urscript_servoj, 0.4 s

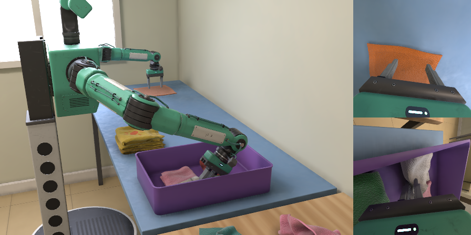R joints 73 73 -96 75 93 -106 92, 412 -632 42, -64 1 -77, -77 0 64, 10. L joints 73 62 -81 52 87 -81 -101, 625 682 65, -1 0 -100, -100 0 1, 78. Torso joints 633. Base. Camera -58 -1732 740, 31 89 -34, 94 -33 -2
servoj([1.2715, 1.2678, -1.6816, 1.3020, 1.6211, -1.8586, 1.6099]) # right
rq_move(232) # right
servoj([1.2762, 1.0808, -1.4075, 0.8992, 1.5207, -1.4102, -1.7608]) # left
rq_move(75) # left
set_torso([0.633])
set_base([0.000, 0.000, 0.0000])

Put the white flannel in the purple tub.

servoj([1.2651, 1.2452, -1.6808, 1.2700, 1.6192, -1.8571, 1.5995]) # right
rq_move(241) # right
set_base([0.000, 0.000, -0.0001])
